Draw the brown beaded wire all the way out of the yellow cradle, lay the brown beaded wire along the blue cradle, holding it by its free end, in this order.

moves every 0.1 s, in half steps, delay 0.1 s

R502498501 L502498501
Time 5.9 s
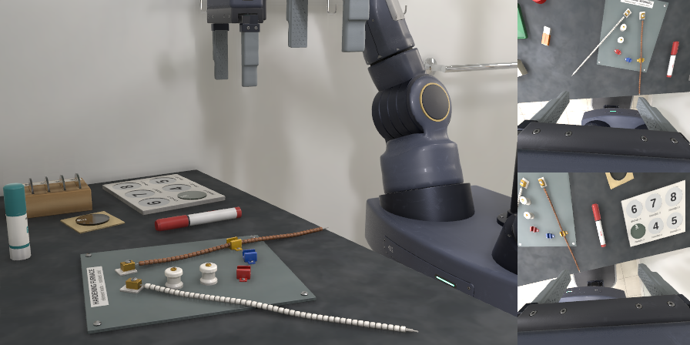C514 R488520477500600500462500592110e535459540 L514505413500600500462500592110e591457408

R515500493499498504500
R535504478494494511500
R560514462492490516500
R577528449489490519500
R582546446489490519500
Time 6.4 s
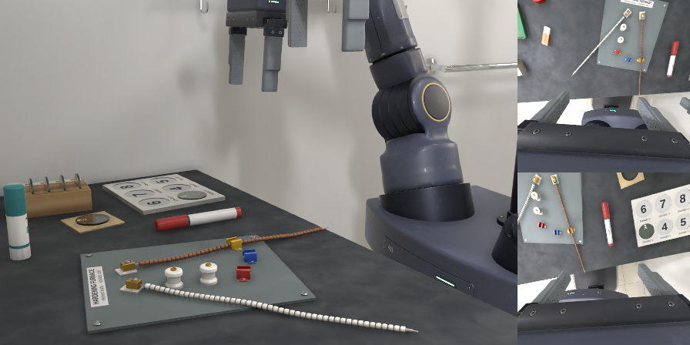C514 R498523470491599495457501590110e540458542 L514505413500600500462500592110e591457408

R579562451489488519500 L502500501
R566578457489488519500
R553590464489488519500
R539584473490490518500
R525566483492490516500
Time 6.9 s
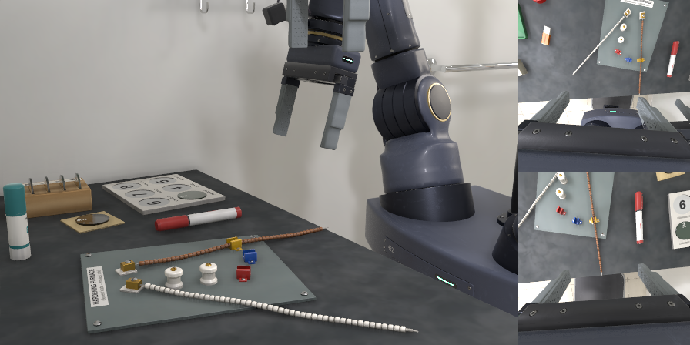C514 R514543460474595484448500585110e541457540 L514506413500600500462500592110e591457408

R512540491494494511500
hold
R502502501
hold
hold
hold
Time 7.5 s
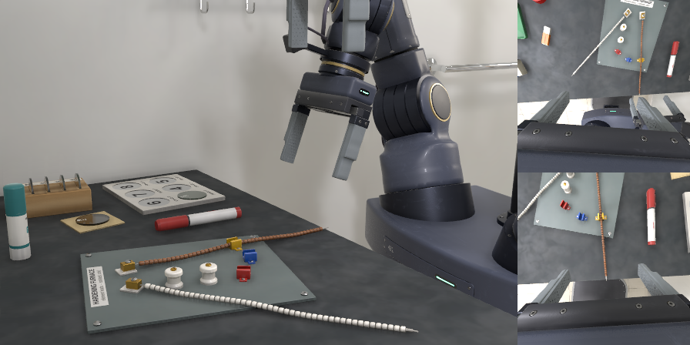C514 R515549459471594481445500584110e541457539 L514506413500600500462500592110e591457408

hold
hold
R501498503
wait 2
R504502501501498498460
R506520502506500489460
R507542505514500479460
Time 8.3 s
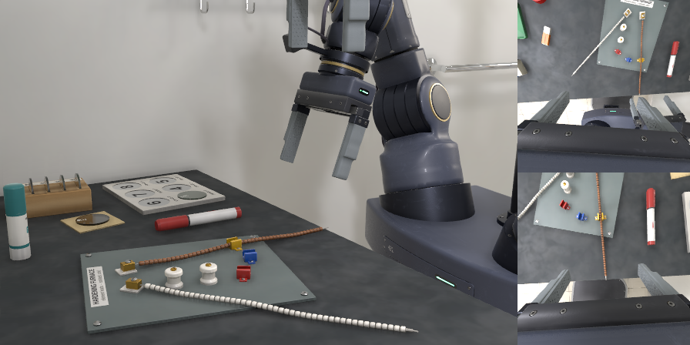C514 R515549459472594481445500583110e540457538 L514505413500600500462500592110e591457408

R506558506518500472500
R507566505518500472460
R508570507518500472460
R509564505516500474460
R505550504510500482472
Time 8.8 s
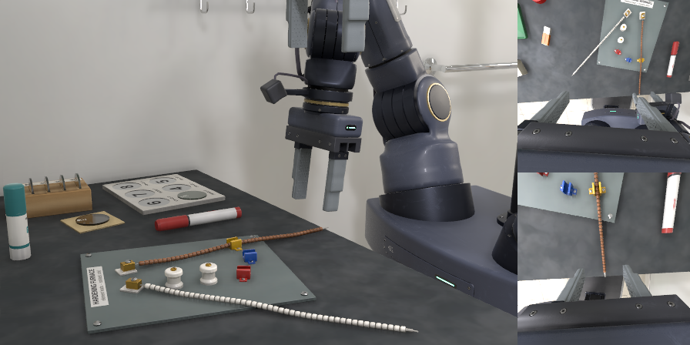C514 R517565460495600497445500584047e525463525 L514506413500600500462500592110e591457408

R504534501
R502518501
R502510501
hold
R501502503
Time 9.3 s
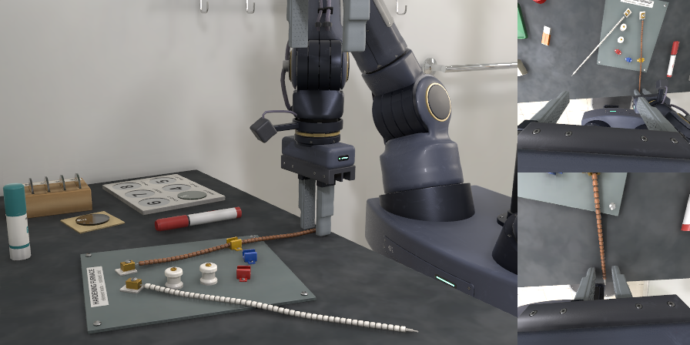C514 R517572460500600500445500584026e522465521 L514505413500600500462500592110e591457408

R501500503500500500474
hold
hold
hold
hold
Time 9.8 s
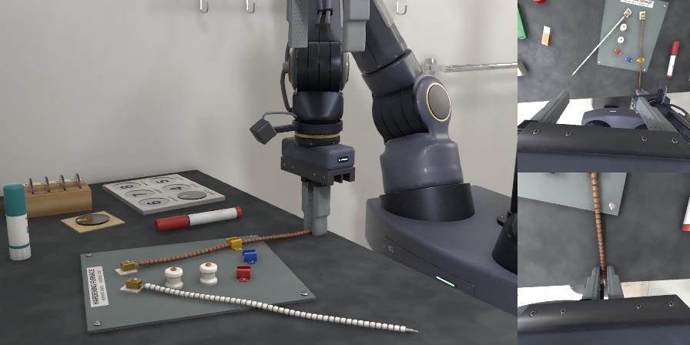C514 R517572460500600500445500584005e522465522 L514506413500600500461500592110e591457408

hold
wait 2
R502488501
R502474501
R500458500
R499450497500502500500
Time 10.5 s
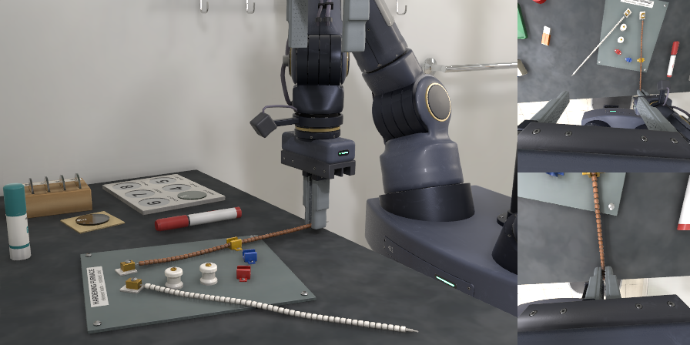C514 R517568460500600500445500584005e524464524 L514506413500600500462500592110e591457408

R504450489500506500500
R511458474500512500500
R523470453500520500500e497502473
R531482437500530500500
R533492425500536500500
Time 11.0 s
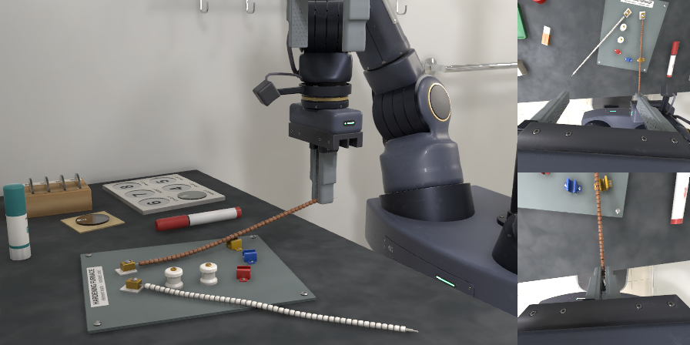C514 R520558452500600500457500590005e525463520 L514505413500600500461500592110e591457408

R531498424500536500500
R526508439499528502500
R519516458497520501500
R513516481498510499500
R508512494
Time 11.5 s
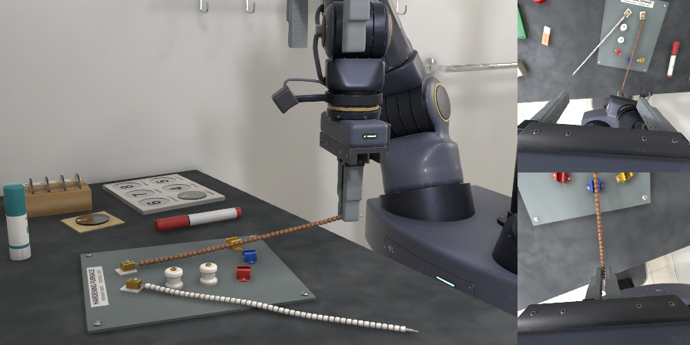C514 R526561438500600500479500598005e525465507 L514506413500600500462500592110e591457408

hold
hold
hold
R505510504
R507520505
R507528505
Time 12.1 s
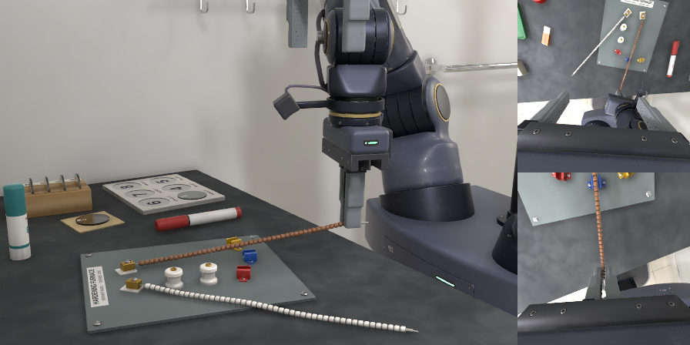C514 R526563438500600500479500598005e525466505 L514506413500600500462500592110e591457408

R507528505
R505528504
R505526504
R503522503
R503516503500498500521
